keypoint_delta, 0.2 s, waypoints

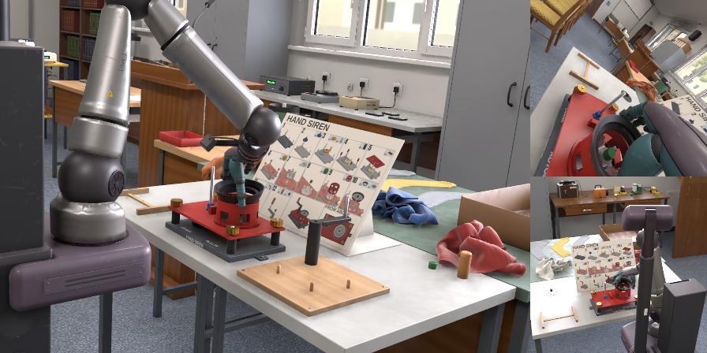R -40 367 1397, 1 96 27, -33 -26 91, 96, tips 15 -12 122, 21 108 123, 4 109 125, -12 107 121, -28 99 105. Base. Camera 489, 2 23 97, 100 -8 0

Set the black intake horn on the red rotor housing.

R499502508503495487507512482t498507501i497490503m501492501r502493501l500502499 B500500500
